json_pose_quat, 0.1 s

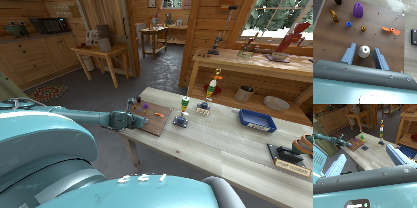R 288 -308 363, 54 79 -28, 83 -56 3, 110. L 405 295 19, 69 4 -72, 7 -100 0, 48. Base. Head 28 41. Camera 104 39 474, 66 35 -66, 47 -88 0
{"right": {"position": [0.288, -0.308, 0.363], "rotation": [0.270, -0.702, -0.384, -0.535], "gripper": 0.110}, "left": {"position": [0.405, 0.295, 0.019], "rotation": [0.010, -0.928, -0.031, -0.371], "gripper": 0.048}, "base": [0.000, 0.000, 0.000], "head": [0.488, 0.722]}

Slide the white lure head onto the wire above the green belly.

{"left": {"gripper": 0.008}, "head": [0.486, 0.721]}
